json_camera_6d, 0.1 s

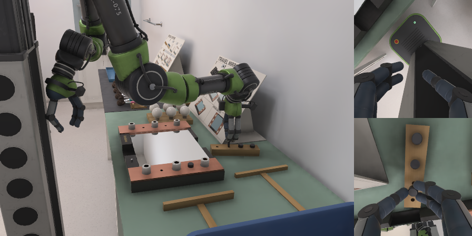R 185 66 1038, -2 93 36, 17 35 -92, 10, tips 0 -16 145, 12 10 146, -12 11 146. L -329 19 886, 1 92 38, -54 32 -77, 33, tips 0 25 145, 12 -24 147, -12 -24 146. Base. Camera 505, 3 -93 -37
{"right": {"position": [0.185, 0.066, 1.038], "rotation": [0.985, -0.042, 0.169, 0.172, 0.353, -0.919], "gripper": 0.010, "thumb": [0.000, -0.016, 0.145], "index": [0.012, 0.010, 0.146], "middle": [-0.012, 0.011, 0.146]}, "left": {"position": [-0.329, 0.019, 0.886], "rotation": [0.839, 0.201, -0.506, -0.544, 0.324, -0.774], "gripper": 0.033, "thumb": [0.000, 0.025, 0.145], "index": [0.012, -0.024, 0.147], "middle": [-0.012, -0.024, 0.146]}, "base": [0.000, 0.000, 0.000]}

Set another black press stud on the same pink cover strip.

{"right": {"position": [0.184, 0.046, 1.030], "rotation": [0.985, -0.041, 0.169, 0.172, 0.352, -0.920], "gripper": 0.016, "thumb": [0.000, -0.020, 0.144], "index": [0.012, 0.014, 0.146], "middle": [-0.012, 0.015, 0.146]}, "left": {"position": [-0.329, 0.019, 0.886], "rotation": [0.839, 0.202, -0.506, -0.544, 0.325, -0.773], "gripper": 0.032, "thumb": [0.000, 0.025, 0.145], "index": [0.012, -0.025, 0.147], "middle": [-0.012, -0.024, 0.146]}, "base": [0.000, 0.000, 0.000]}
